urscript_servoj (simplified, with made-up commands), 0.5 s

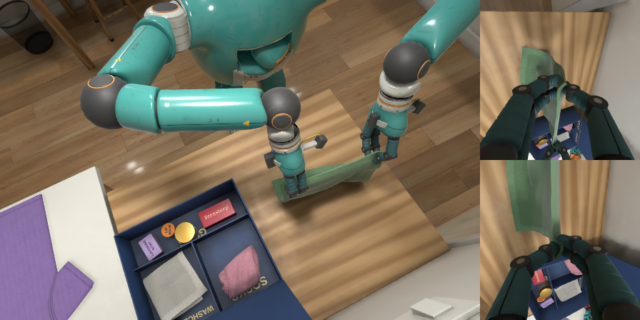R joints 134 61 -89 106 93 -77 74, 550 -91 196, 34 3 -94, 94 1 34, 0, tips 0 -9 146, 12 5 146, -12 7 148. L joints 137 68 -97 109 -84 67 70, 552 118 193, 35 -11 -93, 94 0 35, 0, tips 0 7 147, 12 -6 147, -12 -6 148. Torso joints 384. Base. Camera 719 -216 852, -39 5 -92, 34 94 -9
right: servoj([2.3314, 1.0563, -1.5532, 1.8458, 1.6238, -1.3478, 1.2843])
right: rq_move(255)
right: set_thumb([0.000, -0.009, 0.146])
right: set_index([0.012, 0.005, 0.146])
right: set_middle([-0.012, 0.007, 0.148])
left: servoj([2.3961, 1.1807, -1.6875, 1.9091, -1.4747, 1.1759, 1.2184])
left: rq_move(255)
left: set_thumb([0.000, 0.007, 0.147])
left: set_index([0.012, -0.006, 0.147])
left: set_middle([-0.012, -0.006, 0.148])
set_torso([0.384])
set_base([0.000, 0.000, 0.0000])

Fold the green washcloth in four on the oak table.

right: servoj([2.2350, 0.9902, -1.5820, 1.7190, 1.5476, -1.2717, 1.2210])
right: set_thumb([0.000, 0.005, 0.140])
right: set_index([0.012, -0.003, 0.143])
right: set_middle([-0.012, -0.006, 0.143])
left: servoj([2.3093, 1.1014, -1.7402, 1.7731, -1.5262, 1.0765, 1.1585])
left: set_thumb([0.000, -0.008, 0.139])
left: set_index([0.012, 0.004, 0.142])
left: set_middle([-0.012, 0.005, 0.142])
